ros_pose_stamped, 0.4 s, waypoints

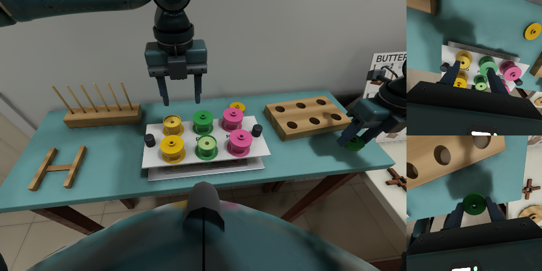R 392 -383 62, 0 0 -100, 12 -99 0, 51. L 441 51 154, 0 0 -100, 12 -99 0, 62. Base. Head 0 50. Camera 106 0 419, 64 0 -77, 0 -100 0
right_pose: {position: {x: 0.3919, y: -0.3828, z: 0.0624}, orientation: {x: -0.998, y: -0.061, z: -0.001, w: 0.001}}
right_gripper: {position: 0.0506}
left_pose: {position: {x: 0.4414, y: 0.0507, z: 0.1542}, orientation: {x: 0.998, y: 0.060, z: -0.002, w: 0.001}}
left_gripper: {position: 0.0620}
base: {forward: 0.0000, left: 0.0000, turn_left: 0.000}
head: {pan: 0.002, tilt: 0.873}

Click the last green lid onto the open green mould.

right_pose: {position: {x: 0.3789, y: -0.2511, z: 0.1128}, orientation: {x: -0.998, y: -0.062, z: 0.000, w: 0.003}}
right_gripper: {position: 0.0413}
left_pose: {position: {x: 0.4781, y: 0.1971, z: 0.1769}, orientation: {x: 0.998, y: 0.056, z: -0.001, w: -0.003}}
